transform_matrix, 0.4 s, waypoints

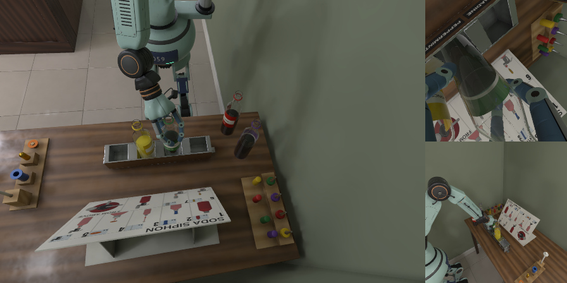R 544 28 165, 57 32 -76, 67 37 65, 52, tips 0 -68 145, 14 10 150, -14 10 150. Base. Camera 876 44 811, -43 15 -89, 14 99 10
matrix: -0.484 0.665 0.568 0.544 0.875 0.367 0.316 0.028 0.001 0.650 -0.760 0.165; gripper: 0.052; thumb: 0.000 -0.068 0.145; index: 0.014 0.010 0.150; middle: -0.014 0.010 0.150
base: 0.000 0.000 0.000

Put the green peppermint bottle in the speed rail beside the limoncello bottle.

matrix: -0.483 0.667 0.567 0.543 0.875 0.368 0.314 0.028 0.001 0.648 -0.762 0.141; gripper: 0.037; thumb: 0.000 -0.031 0.144; index: -0.024 -0.014 0.118; middle: 0.023 -0.014 0.118
